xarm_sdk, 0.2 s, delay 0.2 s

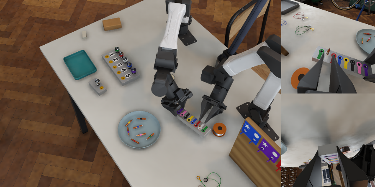R 332 126 42, -24 60 -76, -95 -30 6, 40. L 281 225 82, 73 46 -50, 47 -87 -11, 20. Camera 764 709 1162, -24 -53 -81, -89 45 -2
right.set_servo_cartesian([331.9, 125.5, 42.1, 175.2, 40.5, -75.5])
right.set_gripper_position(451)
left.set_servo_cartesian([281.3, 224.7, 82.1, -168.1, -59.3, 18.2])
left.set_gripper_position(227)

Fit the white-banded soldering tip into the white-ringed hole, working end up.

right.set_servo_cartesian([349.3, 134.6, 47.7, 177.8, 39.1, -75.5])
right.set_gripper_position(338)
left.set_servo_cartesian([250.0, 202.8, 103.7, -168.5, -59.7, 18.2])
